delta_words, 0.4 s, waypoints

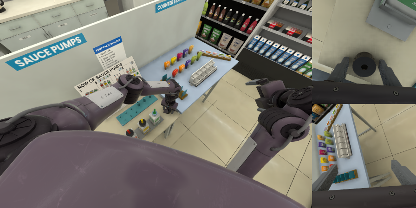R 411 388 260, 20 77 61, 44 49 -75, 110. L 94 783 394, 0 100 0, -88 0 47, 61. Base. Camera 1580, 0 87 50, 100 0 0

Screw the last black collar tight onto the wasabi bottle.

R right 0 L right 0 tipaway 0 close 23 B499500500
